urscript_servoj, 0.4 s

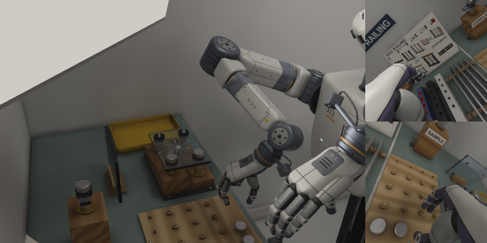R joints 112 10 -107 121 74 -92 131, 425 10 908, 0 0 -100, 94 -33 0, 45, tips 15 17 124, 24 77 125, 7 77 126, -10 40 66, -21 39 60. L joints 106 68 -62 116 87 -101 46, 459 306 1137, 0 0 -100, -100 0 0, 96, tips 15 12 123, 21 -106 124, 4 -106 125, -13 -107 122, -28 -104 102. Torso joints 595. Base. Camera 798 692 1596, -26 -83 -50, -96 30 0
servoj([1.9564, 0.1699, -1.8618, 2.1205, 1.2856, -1.5979, 2.2850]) # right
rq_move(135) # right
set_thumb([0.015, 0.017, 0.124]) # right
set_index([0.024, 0.077, 0.125]) # right
set_middle([0.007, 0.077, 0.126]) # right
set_ring([-0.010, 0.040, 0.066]) # right
set_little([-0.021, 0.039, 0.060]) # right
servoj([1.8483, 1.1849, -1.0775, 2.0289, 1.5144, -1.7647, 0.8053]) # left
rq_move(0) # left
set_thumb([0.015, 0.012, 0.123]) # left
set_index([0.021, -0.106, 0.124]) # left
set_middle([0.004, -0.106, 0.125]) # left
set_ring([-0.013, -0.107, 0.122]) # left
set_little([-0.028, -0.104, 0.102]) # left
set_torso([0.595])
set_base([0.000, 0.000, 0.0000])

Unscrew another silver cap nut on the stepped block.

servoj([2.0603, 0.2224, -1.8861, 1.9226, 1.6239, -1.7908, 2.5679]) # right
rq_move(134) # right
set_little([-0.022, 0.039, 0.060]) # right
servoj([1.8482, 1.1856, -1.0774, 2.0299, 1.5145, -1.7642, 0.8056]) # left
